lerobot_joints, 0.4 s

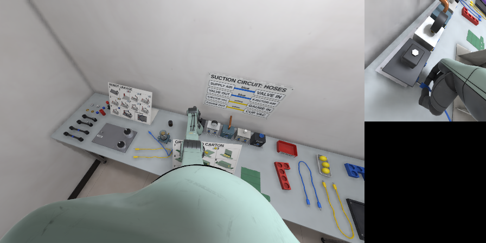R joints -15 35 42 -10 -81 109, 661 142 46, 0 45 -89, -4 -89 -45, 0, tips 22 42 128, 25 68 130, 8 54 75, -14 52 67. Torso joints 841. Base. Head 20 55. Camera 98 25 991, 54 20 -82, 35 -94 0
{"j1.pos": -14.9, "j2.pos": 34.8, "j3.pos": 41.6, "j4.pos": -9.9, "j5.pos": -80.5, "j6.pos": 108.8, "grip.pos": 0, "thumb_x.pos": 22.4, "thumb_y.pos": 42.3, "thumb_z.pos": 127.7, "index_x.pos": 24.5, "index_y.pos": 68.4, "index_z.pos": 129.9, "middle_x.pos": 7.9, "middle_y.pos": 53.7, "middle_z.pos": 75.3, "ring_x.pos": -14.1, "ring_y.pos": 51.5, "ring_z.pos": 67.1, "t1.pos": 841.1, "forward.pos": 0.0, "left.pos": 0.0, "turn_left.pos": 0.0, "pan.pos": 20.2, "tilt.pos": 54.6}

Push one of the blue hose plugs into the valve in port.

{"j1.pos": -14.7, "j2.pos": 37.5, "j3.pos": 36.6, "j4.pos": -10.0, "j5.pos": -78.2, "j6.pos": 109.1, "grip.pos": 0, "thumb_x.pos": 25.9, "thumb_y.pos": 62.1, "thumb_z.pos": 118.2, "index_x.pos": 29.5, "index_y.pos": 47.6, "index_z.pos": 115.7, "middle_x.pos": 7.9, "middle_y.pos": 53.3, "middle_z.pos": 76.0, "ring_x.pos": -14.1, "ring_y.pos": 51.5, "ring_z.pos": 67.0, "t1.pos": 841.1, "forward.pos": 0.0, "left.pos": 0.0, "turn_left.pos": 0.0, "pan.pos": 20.2, "tilt.pos": 54.6}
